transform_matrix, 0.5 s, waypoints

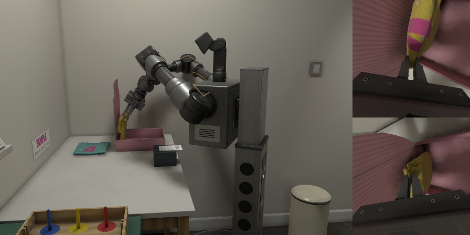R 673 -146 194, 46 35 -82, -71 -42 -57, 7. L 603 -26 195, 53 23 -82, -71 -42 -57, 11. Base. Camera -350 1349 534, 41 -89 -21, -91 -42 0
right matrix: 0.542 -0.705 0.457 0.673 -0.839 -0.417 0.350 -0.146 -0.056 -0.573 -0.818 0.194; gripper: 0.007
left matrix: 0.471 -0.706 0.529 0.603 -0.880 -0.415 0.229 -0.026 0.058 -0.573 -0.817 0.195; gripper: 0.011
base: 0.000 0.000 0.000

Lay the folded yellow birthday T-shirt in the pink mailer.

right matrix: 0.505 -0.863 -0.021 0.565 -0.860 -0.506 0.071 -0.209 -0.072 -0.018 -0.997 0.062; gripper: 0.004
left matrix: 0.504 -0.862 0.050 0.495 -0.861 -0.506 -0.049 -0.088 0.068 -0.018 -0.998 0.062; gripper: 0.007
base: 0.000 0.000 0.001
